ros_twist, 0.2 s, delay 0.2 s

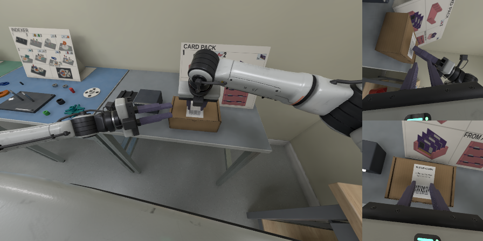R 530 31 110, 42 4 -90, 10 -100 0, 44. L 441 125 158, 55 -82 -14, 27 2 96, 30. Base. Camera 144 15 485, 62 13 -78, 20 -98 0

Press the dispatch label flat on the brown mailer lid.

right_twist: {linear: {x: 0.000, y: 0.004, z: -0.022}, angular: {x: 0.00, y: 0.00, z: 0.00}}
right_gripper: {position: 0.044}
left_twist: {linear: {x: 0.000, y: 0.000, z: 0.000}, angular: {x: 0.00, y: 0.00, z: 0.00}}
left_gripper: {position: 0.030}
cmd_vel: {linear: {x: 0.000, y: 0.000}, angular: {z: 0.00}}
